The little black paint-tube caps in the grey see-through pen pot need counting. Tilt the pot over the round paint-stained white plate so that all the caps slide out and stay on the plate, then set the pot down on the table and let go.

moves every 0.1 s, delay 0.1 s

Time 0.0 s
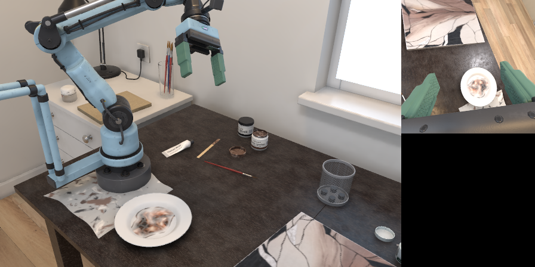C530 R501577440513570430426460446094

hold
R507505501500499500500
R517513502501497499500
R529523503502495498500
R538530504503494498500
R543536505503492497500
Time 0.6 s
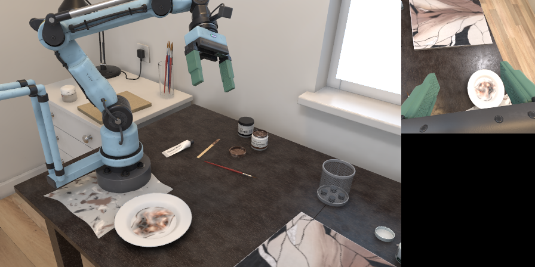C530 R511585441518571432428462441094

R546539505503490496500
R546541505504488494500
R545541504504488493500
R544542505504487492500
R544543505504485491500
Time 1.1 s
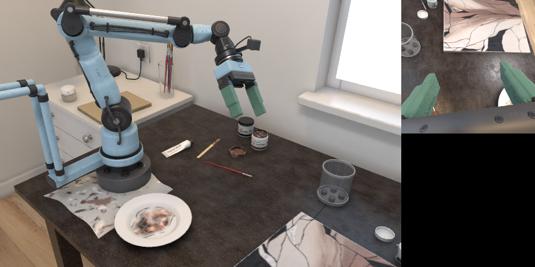C530 R533605443537572441438472427094

R543544505505484490500
R542544505505484488500
R542544505505483487500
R541543506504482486500
R541541505504483485500
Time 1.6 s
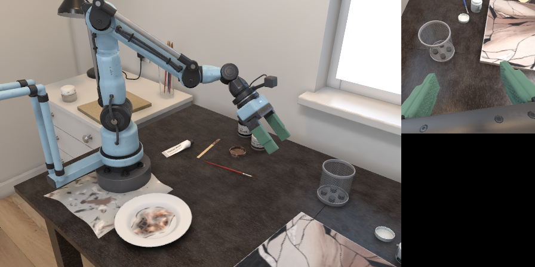C530 R554627445564566460456488411094

R540538504503484484500
R536531502503487485500
R530524501502489487500
R519515500501493491500
R509507500
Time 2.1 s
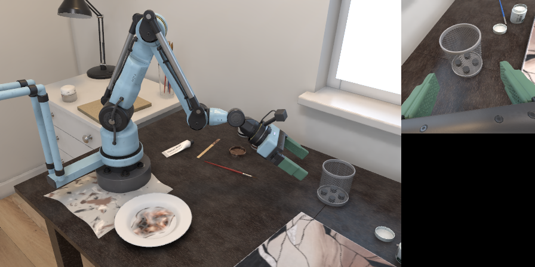C530 R570641445584549478474500403094

hold
R500500500
hold
R502501499
R513506498
R525512497
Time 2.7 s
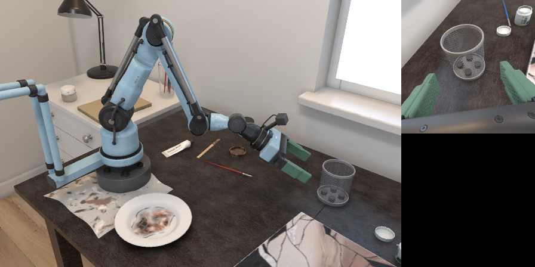C530 R571642445585549478475500403094

R535518494
R537520492
R534519492
R528516494
R521512495
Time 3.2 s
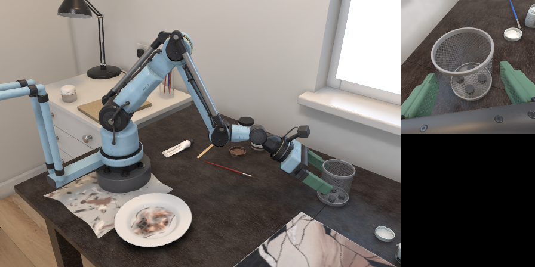C530 R588651442585549478475500403094

R515509496500500500460
R509505498500500500460
R505502499500500500460
hold
R500500500500500500460
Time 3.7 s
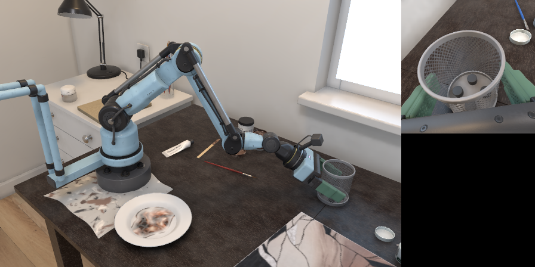C530 R593654440585549478475500403082

R500500500500500500490
R500500500500500500490
R500500500500500500490
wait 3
R498489500
R494479500502500500500
R478475499505501500500
R461477497509503499500
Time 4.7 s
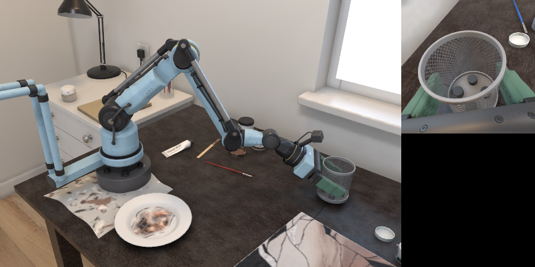C530 R592649440584549479475501403082

R449478495511504499500
R447480493512505500500
R446481487512507500500
R446483482511508500500
R447486476511510501500
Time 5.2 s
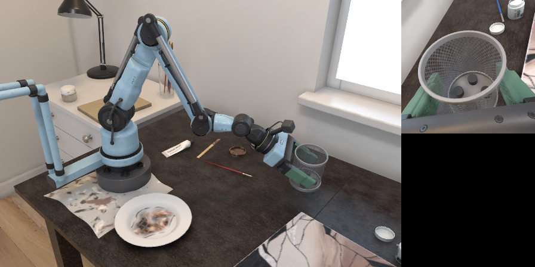C530 R567639437583552481467520408082

R448490472512512502500
R450494469513514503500
R450497467514515504500
R451500466516516505500
R452502466518518506500
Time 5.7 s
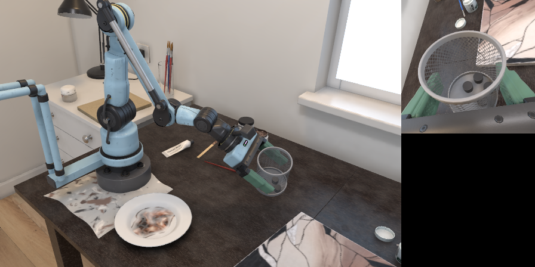C530 R541635423576560477447537423082

R453505469520520508500
R454506472521522509500
R456507479521523510500
R459507487520524511500
R462508495520525512500
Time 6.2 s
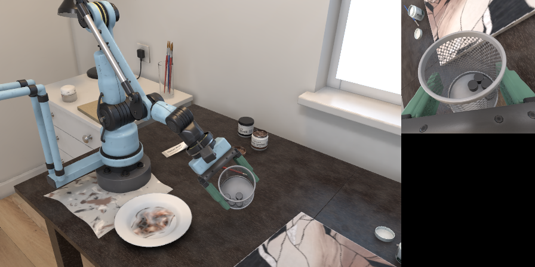C530 R519638410559578477421548462082

R464508501520526512500
R468508507519526512500
R472507512519525512500
R477506513516522510500
R483504512513517508500
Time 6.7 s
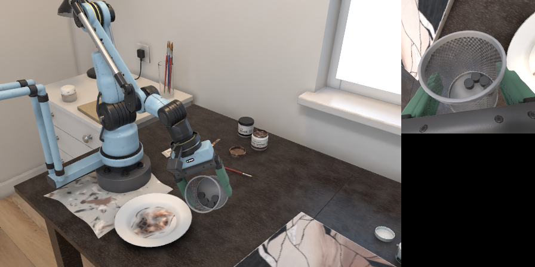C530 R503641413534593486408536514082

R490503508508510504500
R496501503503504502500
hold
hold
R495502506505506502500
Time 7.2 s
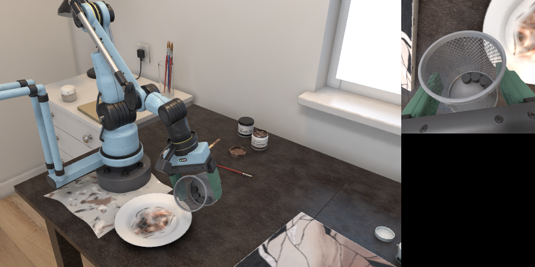C530 R499642416527596490409529528082

R489504511510512505500
R485506516513517506500
R483507519516519507500
R483508520518520506500
R485509520519519504500
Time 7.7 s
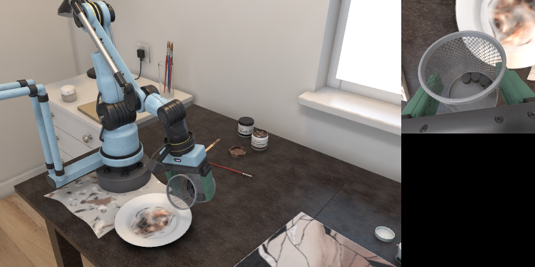C530 R493645423518598504417513554082

R488509517520518500500
R491508514521517496500
R496504507520516492500
R499502501517514490500
R500500495514512488500
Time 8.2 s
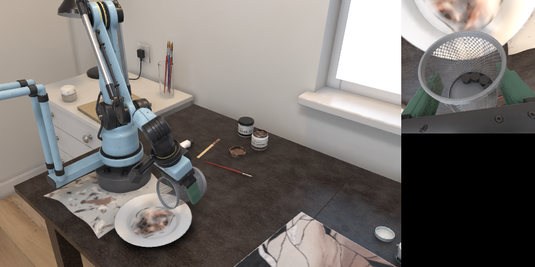C530 R489649429529591530436495577082

R501499492512510488500
R500497492510509489500
R500496492509508489500
R499496493508508489500
R499495493507507489500
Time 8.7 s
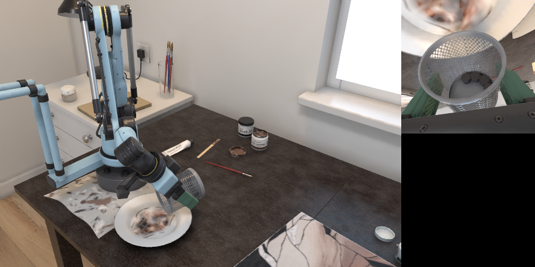C530 R489648426552576539449491585082

R499494493506507490500
R499493493505507490500
R498492493505507490500
R498490493506507489500
R498488493506507489500
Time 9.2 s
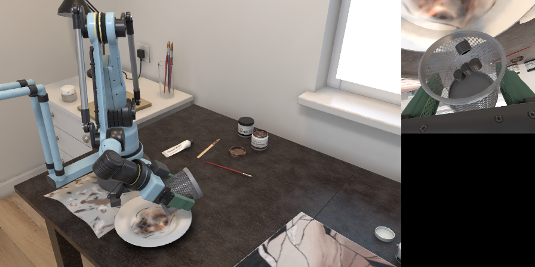C530 R488644422569561538458491590082

R497487494505507489500
R497487494504506490500
R497488495504505491500
R498492496503503494500
hold
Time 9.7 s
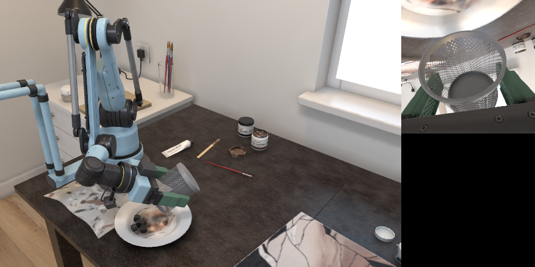C530 R486638419582545535466490594082

hold
hold
hold
R501499500499500500500
R508497501493497499500
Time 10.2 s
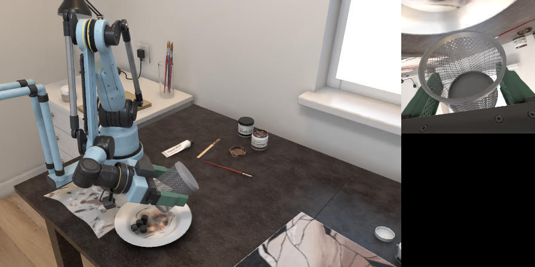C530 R486638419583544534466490594082

R516494502487493497500
R524491504480488495500
R530489505475486494500
R534490506472485493500
R537492506471485493500
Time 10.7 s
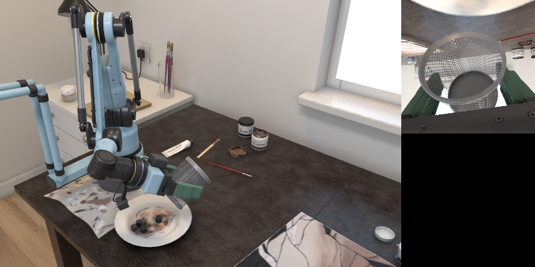C530 R497634421580549534451520585082

R539495506471485493500
R541498507470485494500
R543501508470486494500
R544503508470487494500
R544504508470487494500
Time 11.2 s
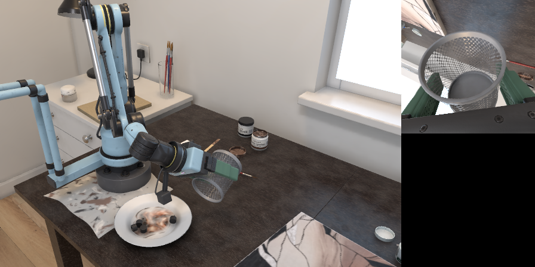C530 R517633424577558528437560550082

R545504509469487495500
R545504509469488496500
R545503510469489496500
R545503509469489497500
R546503510469489497500
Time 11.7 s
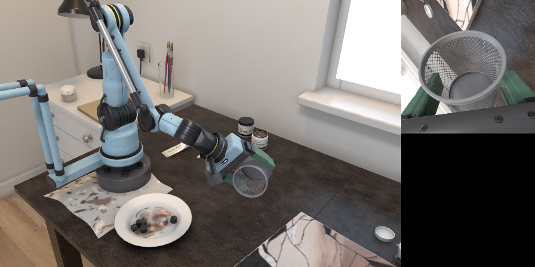C530 R539635429576563512436577499082

R546503510469489497500
R545502510469489497500
R545502510468489498500
R545501511468488498500
R544502511469488498500
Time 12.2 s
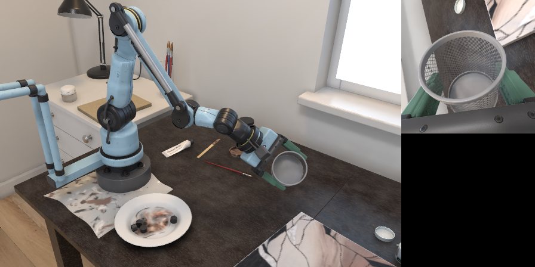C530 R562637433578562492444564448082

R543504510469487498500
R543507510469486498500
R542510510469486499500
R540517509470486500500
R536523508473486500500
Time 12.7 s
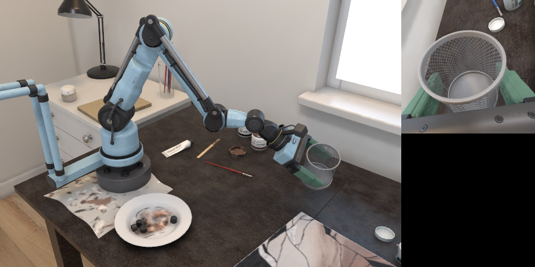C530 R583640438582554480461526412082

R528528506478488500500
R518527504485492500500
R508523502493496501500
R503517501
R500509500
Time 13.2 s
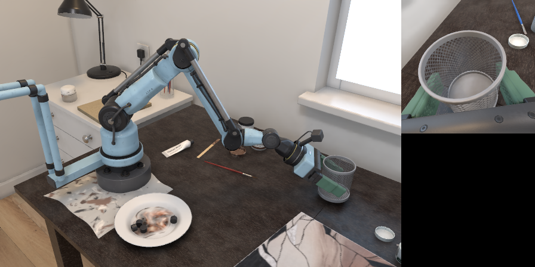C530 R593652440585548478475500403082

R499503500500500500500
hold
hold
hold
R500500500500500500512
hold
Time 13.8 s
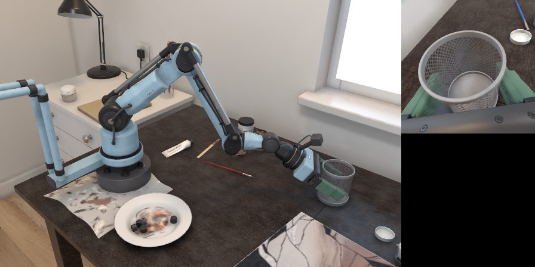C530 R593654441585549478475500403082

hold
hold
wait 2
R496498501
R487493503
R477486505
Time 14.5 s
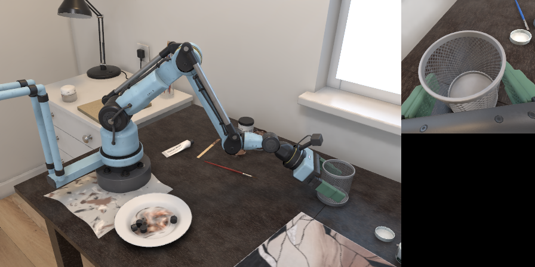C530 R592653441585549478475500403094

R470481507
R467478509
R466475509
R470474507
R477475505
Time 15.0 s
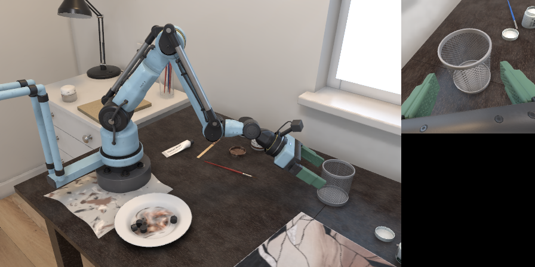C530 R577643445585549478475500403094

R486482503
R494491502
hold
hold
hold
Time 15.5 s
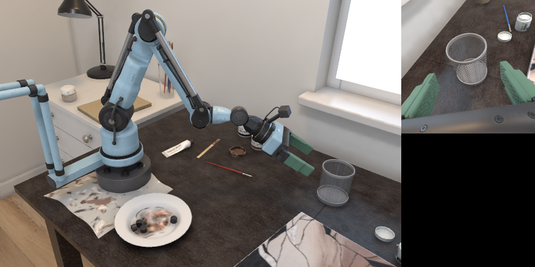C530 R572637446585549478475500403094

hold
hold
hold
hold
hold
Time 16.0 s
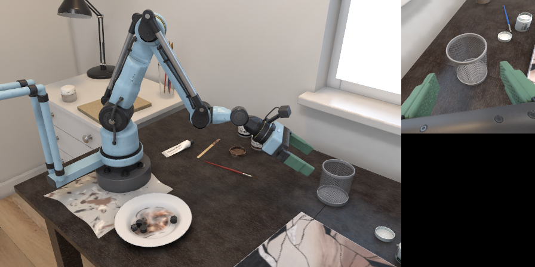C530 R572637446585549478475500403094

hold
hold
hold
hold
hold
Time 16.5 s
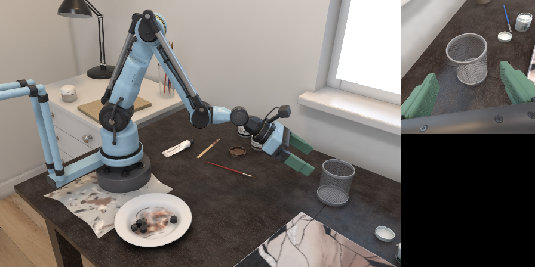C530 R572637446585549478475500403094

done
